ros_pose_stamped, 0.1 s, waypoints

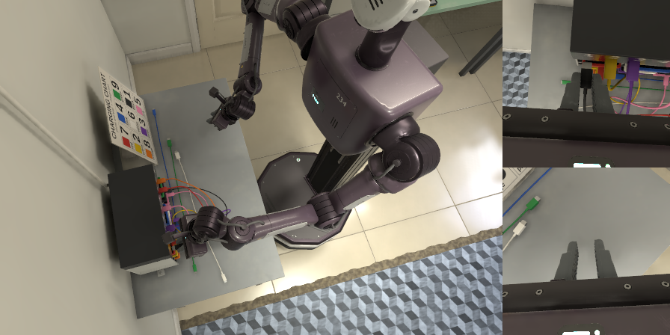R 346 -297 119, 33 -48 -81, -82 -57 0, 21. L 633 87 205, 46 -10 -88, -23 -97 0, 14. Base. Camera 566 312 1255, -21 -30 -93, -88 48 4
right_pose: {position: {x: 0.3460, y: -0.2972, z: 0.1194}, orientation: {x: 0.843, y: -0.441, z: 0.272, w: 0.143}}
right_gripper: {position: 0.0212}
left_pose: {position: {x: 0.6327, y: 0.0868, z: 0.2049}, orientation: {x: 0.964, y: -0.113, z: 0.241, w: 0.026}}
left_gripper: {position: 0.0142}
base: {forward: 0.0000, left: 0.0000, turn_left: 0.000}

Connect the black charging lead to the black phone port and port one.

right_pose: {position: {x: 0.3466, y: -0.2966, z: 0.1192}, orientation: {x: 0.844, y: -0.439, z: 0.274, w: 0.143}}
left_pose: {position: {x: 0.6367, y: 0.0848, z: 0.2041}, orientation: {x: 0.964, y: -0.113, z: 0.241, w: 0.026}}
left_gripper: {position: 0.0002}
base: {forward: -0.0002, left: 0.0001, turn_left: 0.000}
